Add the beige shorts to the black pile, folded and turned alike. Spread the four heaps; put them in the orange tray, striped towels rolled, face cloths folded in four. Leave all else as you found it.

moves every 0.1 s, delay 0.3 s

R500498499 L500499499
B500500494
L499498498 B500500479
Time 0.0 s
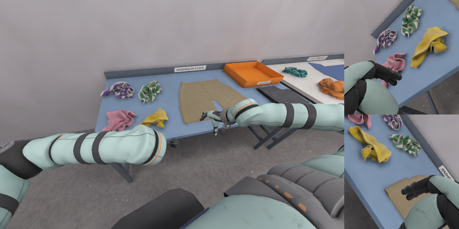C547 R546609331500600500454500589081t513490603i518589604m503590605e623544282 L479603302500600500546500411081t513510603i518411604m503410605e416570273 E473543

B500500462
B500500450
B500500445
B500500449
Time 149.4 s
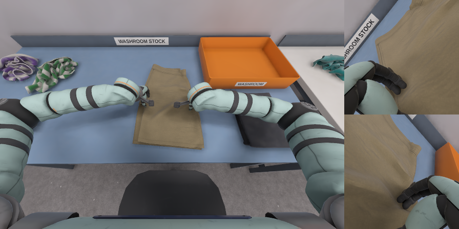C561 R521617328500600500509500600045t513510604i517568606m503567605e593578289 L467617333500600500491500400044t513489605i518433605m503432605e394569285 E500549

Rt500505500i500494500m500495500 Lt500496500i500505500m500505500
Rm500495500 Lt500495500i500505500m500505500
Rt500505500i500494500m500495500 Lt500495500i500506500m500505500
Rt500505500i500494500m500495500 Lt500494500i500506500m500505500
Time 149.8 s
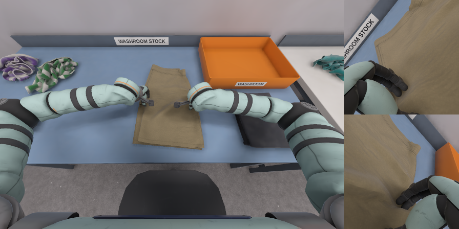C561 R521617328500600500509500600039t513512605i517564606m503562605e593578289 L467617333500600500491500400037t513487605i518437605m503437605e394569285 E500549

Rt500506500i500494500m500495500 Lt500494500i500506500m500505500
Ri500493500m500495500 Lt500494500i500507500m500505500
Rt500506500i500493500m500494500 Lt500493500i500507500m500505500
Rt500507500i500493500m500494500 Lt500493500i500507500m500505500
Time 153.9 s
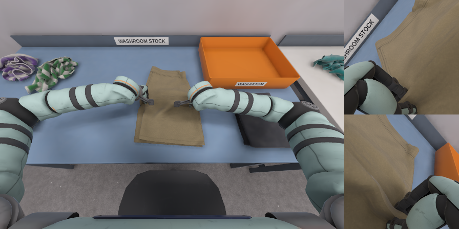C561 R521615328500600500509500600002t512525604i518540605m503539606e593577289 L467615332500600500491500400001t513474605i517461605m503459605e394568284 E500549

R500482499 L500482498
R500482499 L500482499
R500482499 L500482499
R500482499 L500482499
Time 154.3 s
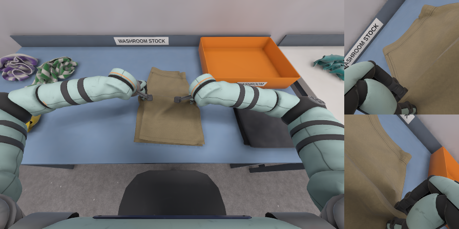C561 R521608327500600500509500600002t512525604i518540605m503539606e593573290 L467607332500600500491500400001t513474605i517461605m503459605e394564285 E500549

R500482499 L500482499
R501482498 L500482498
R501483498 L500483498
R500489499 L500489499
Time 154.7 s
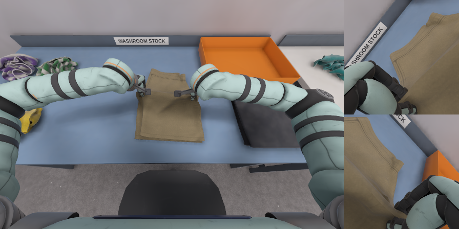C561 R521600327500600500509500600002t512525604i518540605m503539606e593568292 L467600332500600500491500400001t513474605i517461605m503459605e393559286 E500549

hold
hold
hold
hold
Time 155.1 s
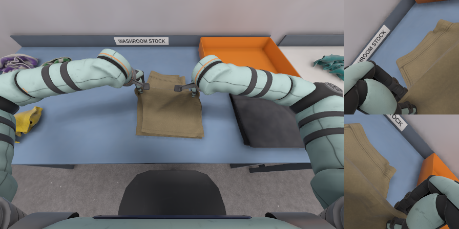C561 R521595327500600500509500600002t512525604i518540605m503539606e593563294 L467595332500600500491500400001t513474605i517461605m503459605e393555287 E500549

hold
L502499499
hold
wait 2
L500498498
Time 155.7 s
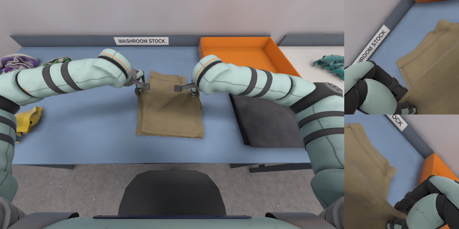C561 R521595327500600500509500600002t512525604i518540605m503539606e593563294 L468595332500600500491500400001t513474605i517461605m503459605e394555287 E500549

hold
R500496499 L500496499
R500488500501500500500 L500489499501499500500
R501482501502499499500 L500482499502499500500
R501480501502499499500 L500479499502499500500
R500479501502499500500 L500479498502499500500
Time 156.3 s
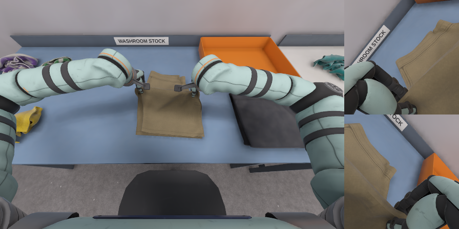C561 R521595327500600500509500600002t512525604i518540605m503539606e593563294 L468595332500600500491500400001t513474605i517461605m503459605e394555287 E500549

R500480501502499500500e499494502 L500480498502499500500
R501480501502499500500 L500480499502499500500
R501480501502499500500 L500480499502499500500
R500479501502499500500 L500480499502499500500
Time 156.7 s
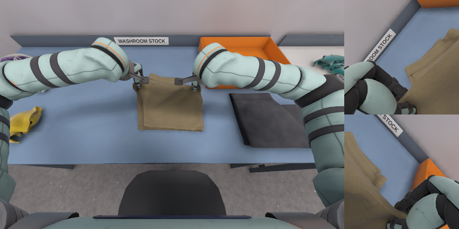C561 R521587329500600503507497600002t512525604i518540605m503539606e593557295 L467587332500600503493503400001t513474605i517461605m503459605e394550287 E500549

R500479501502499500500 L500479499502499500500
R500479501502499500500 L500479499502498500500
R501480501502499500500 L500480498502498500500
R501480502502498500500i497475484 L500480499502499500500
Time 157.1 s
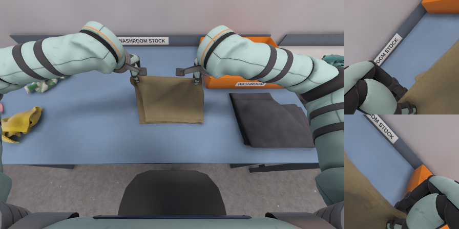C561 R521579330500600506506494600002t512525604i518540605m503539606e592553295 L467578332500600506494506400001t513474605i517461605m503459605e394545287 E500549

R500479505503498500500 L500479503502499500500
R500479507503499500500e496496502 L500479506503499500500
R500479508503499500500e496497502 L500479507503499500500
R500479508503499500500e496496502 L500479507503499500500
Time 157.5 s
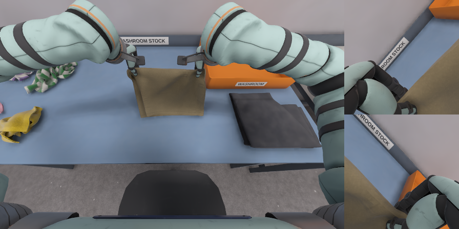C561 R521570331500600508504492600002t513525604i518540605m503539606e593547296 L467570332500600509497509400001t513474605i517461605m503459605e394539287 E500549

R500479507503499500500e496496502 L500478506503499500500
R500479507503499500500e495496502 L500479506503499500500
R500478508503499500500 L500479506503499500500
R500479508503499500500 L500478507503499500500
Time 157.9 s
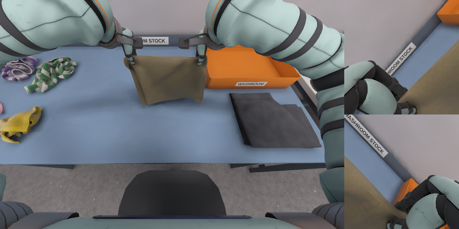C561 R521561335500599513502487599002t513525604i518540605m503539606e591544296 L467561335500599513498513401001t512474605i517461604m503459605e395535288 E500549

R501479507503499500500 L500478507503499500500
R501478507503499500500 L500479506503499500500
R500479508503499500500 L500479506503499500500
R500481507503499500500 L500481505503499500500
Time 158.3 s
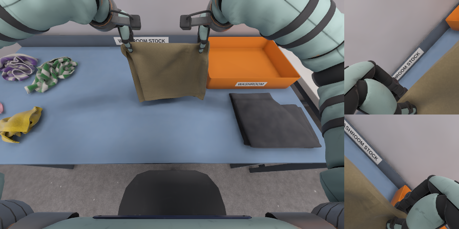C561 R521553339500599516501484599002t513525604i518540605m503539606e590541297 L467553339500599517500517401001t512474605i517461604m503459606e397531288 E500549

R500489503 L500489502
R500496499
L500498499
hold
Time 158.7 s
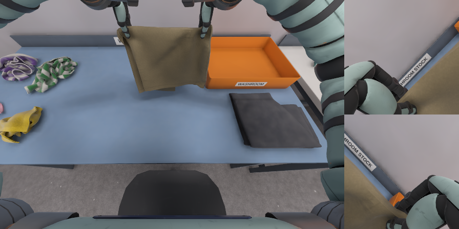C561 R521544343500598520499480598002t513525604i518540605m503539606e588538298 L467544343500598520501520402001t512474605i517461604m503459606e399528289 E500549

hold
hold
R501498498
hold
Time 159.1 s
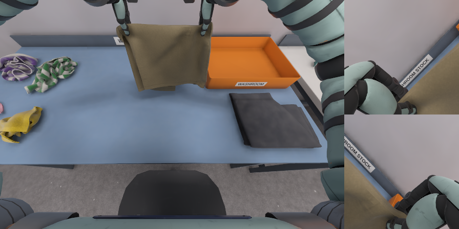C561 R521544344500598521499479598002t513525604i518540605m503539606e588538298 L467544343500598521501521402001t512474605i517461604m503459606e399528289 E500549

hold
hold
B500499500
B497495500
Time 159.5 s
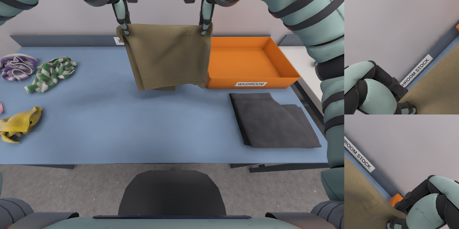C561 R521544344500598521499479598002t513525604i518540605m503539606e588538298 L467544343500598521501521402001t512474605i517461604m503459606e399528289 E500549

B493488500
R503497496 B490481500
B486473500
B482466501
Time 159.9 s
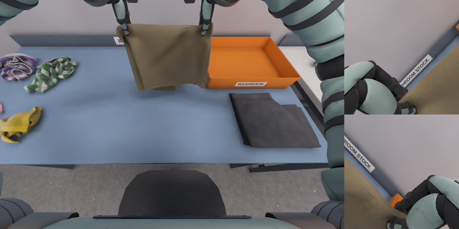C561 R521544343500598521499479598002t513525604i518540605m503539606e589538297 L467544343500598521501521402001t512474605i517461604m503459606e400528288 E500549

B479461501
B476455501
B474450501
B472446501
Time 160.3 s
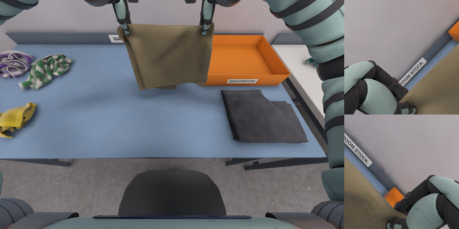C561 R522544343500598521499479598002t513525604i518540605m503539606e589538297 L468544343500598521501521402001t512474605i517461604m503459606e400527288 E500549

B470443500
B469441500
B468440501
B468439501
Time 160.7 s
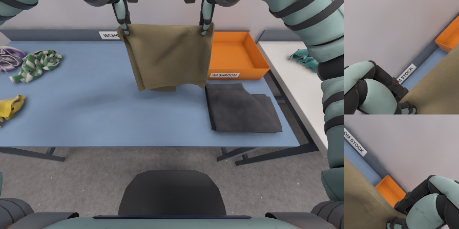C561 R521544343500598521499479598002t513525604i518540605m503539606e589538297 L467544343500598521501521402001t512474605i517461604m503459606e400527289 E500549

B468440501
B469442501
B471445501
B473448501
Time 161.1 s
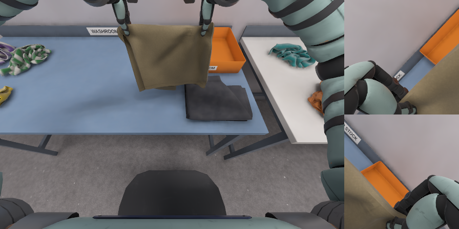C561 R521544343500598521499479598002t513525604i518540605m503539606e588538298 L467544343500598521501521402001t512474605i517461604m503459606e399528289 E500549

B474452500
B477457500
B481463501
B484470501
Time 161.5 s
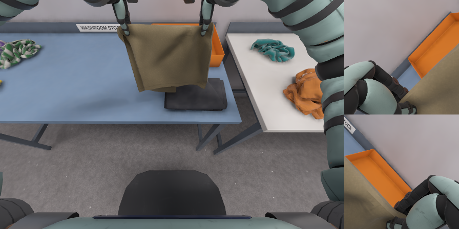C561 R521544344499598521499479598002t513525604i518540605m503539606e587538298 L467544343500598521501521402001t512474605i517461604m503459606e399528289 E500549

L497499500 B487476500
B491483500
B495491500
hold
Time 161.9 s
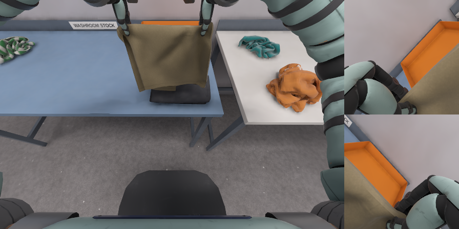C561 R521544344499598521499479598002t513525604i518540605m503539606e587538298 L467544343499598521501521402001t512474605i517461604m503459606e398528289 E500549

hold
hold
hold
hold
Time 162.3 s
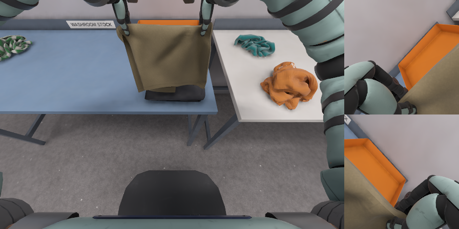C561 R521544344499598521499479598002t513525604i518540605m503539606e587538298 L467544343499598521501521402001t512474605i517461604m503459606e398528289 E500549

hold
hold
R500499500 L500499501
R501498508502500500500 L501499508502500500500
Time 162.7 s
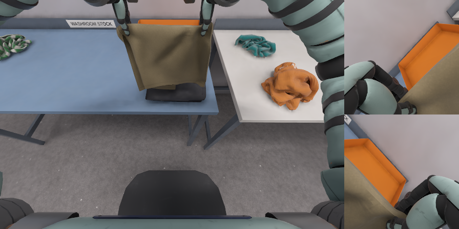C561 R521544343500598521499479598002t513525604i518540605m503539606e588538297 L467544343500598521501521402001t512474605i517461604m503459606e399528289 E500549

R502498515503500500500 L502498515503501500500
R503498518504499500500 L502497519504501500500
R503497519504499500500 L502497519504500500500
R503498519504500500500 L503497518504500500500
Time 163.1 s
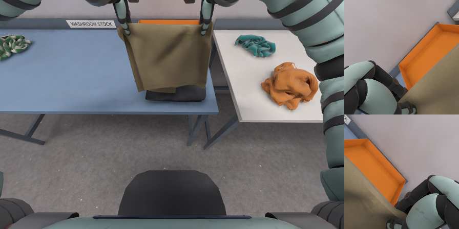C561 R522544345500598522499478598002t513525604i518540605m503539606e588539298 L467544345500598522501522402001t512474605i517461604m503459606e400528290 E500549

R503497518505500500500 L503497518505501500500
R503497518505499501500 L502498518505501500500
R502498518504499501500 L502498519504501500500
R502498518504500500500 L503498519504501500500
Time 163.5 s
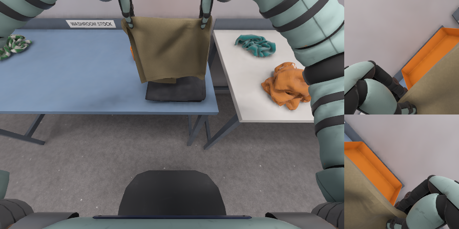C561 R522544354500596526498474596002t513525604i518540605m503540606e586543299 L468543354500596527501527404001t512474605i517461604m503459606e403531292 E500549

R503497519505500500500 L502497519505500500500
R503497518505499500500 L502497518505500500500
R503497518504499500500m502485490 L503498518505501500500
R503497518504500500500 L503498518504501500500
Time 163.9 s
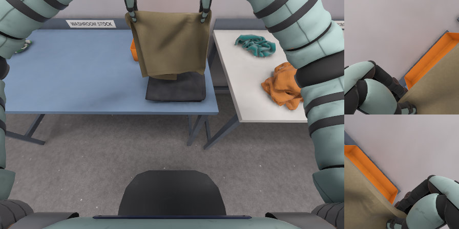C561 R523544364499595532498468595002t513526604i518540605m503540606e584545299 L469543363500595532499532405001t512474605i517461604m503459606e406534295 E500549

R502497518505500501500 L502497519504501500500
R502497518505500501500 L502497519505501500500
R503498518504499500500 L502498518505501500500
R503497518504499500500 L502498518505501500500
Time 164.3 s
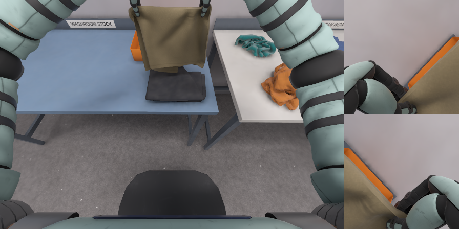C561 R525543373499593537497463593002t513526604i518541605m503540606e582547300 L470543372500593537499537407001t512474605i517461604m503459606e410537297 E500549

R503497518505500500500 L502497519505500500500
R502497518505500500500 L502497519504500500500
R502497518505499500500 L503497518504501499500
R503498518504499501500 L502497518505501499500
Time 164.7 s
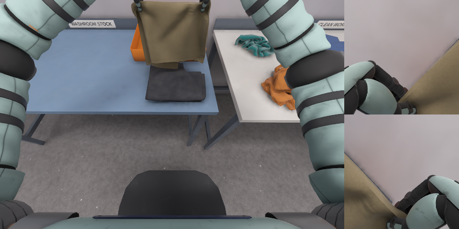C561 R526543382498591542496458591002t513526604i518541605m503540606e580547301 L471543382501590543497543410001t512474605i517461604m503459606e414538298 E500549

R503498518504500501500 L502497518505501500500
R502497518505500500500 L502497518505501500500
R502497518505499500500 L503497518505500500500
R503497518504499500500 L502497518505500500500
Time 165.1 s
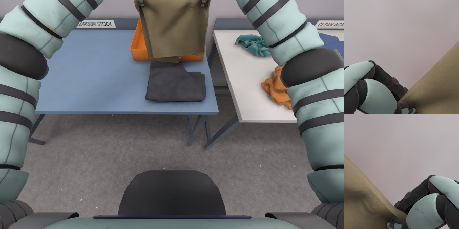C561 R527543391498588547496453588002t513526604i518541605m503540606e577546301 L473542391502588547497548412001t512474605i517461604m503459606e420539300 E500549

R503498516504500501500 L502498516504501500500
R501501507 L501501507503501500500
R500504497502500500500 L500504498
R499505492 L499505493
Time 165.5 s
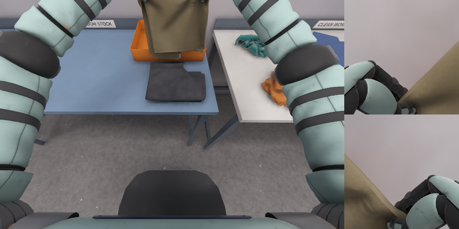C561 R528542401497585552495448585002t513526604i518541605m503540606e572545302 L474542400502585553496553415001t512474605i517461604m503459606e426539302 E500549

R500506492501500500500 L500506492501500500500
R501506493 L500506493
R501507493501500500500 L500507493501500500500
R500507493 L500506493
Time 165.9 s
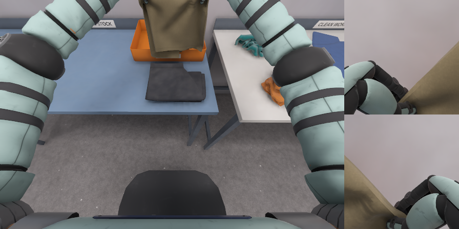C561 R528545402497584555495445584002t513526604i518541605m503540606e573547302 L474545402503584555495555416001t512474605i517461604m503459606e426541302 E500549

R500506493 L500506493501500500500
R500507491 L499508490e494505499
R500508488501500500500 L499509488e492505498
R500509487 L500509488
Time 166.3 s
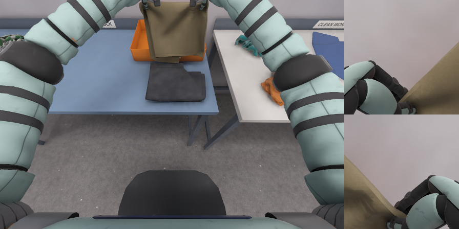C561 R528549400497583556495444583002t513526604i518541605m503540606e575551301 L474548400502583556495556417001t512474605i517461604m503459606e423544301 E500549

R500509488 L500509488501500500500
R500510488 L499509488
R500510488 L500509488
R500509488501500500500 L500509488
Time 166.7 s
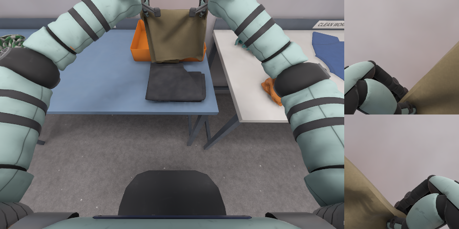C561 R528553396497583556496444582002t513526604i518541605m503540606e579555300 L474553396502583556496556417001t512474605i517461604m503459606e419547301 E500549

R501509488e508507496 L500509488
R501509488 L500509488501500500500
R500509488 L500510488
R500509488501500500500 L499510487
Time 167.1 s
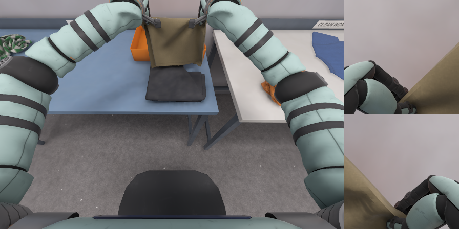C561 R528558391497582557496443582002t513526604i518541605m503540606e582560298 L474558391503582557496557418001t512474605i517461604m503459606e416550299 E500549

R500509487 L499509487501500500500
R500509486 L500509487
R500509487501500500500 L500509487501500500500
R500510487 L500510487
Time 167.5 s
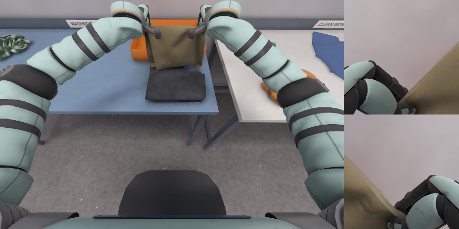C561 R528563386497582558496442582002t513526604i518541605m503540606e586564296 L474563386503582558496558419001t512474605i517461604m503459606e412555298 E500549

R500510487501500500500 L499509487501500500500e495506496
R500509487501500500500 L499509487e495505496
R500509487501500500500 L500509487501500500500e496506497
R500510487 L500510487e496509497
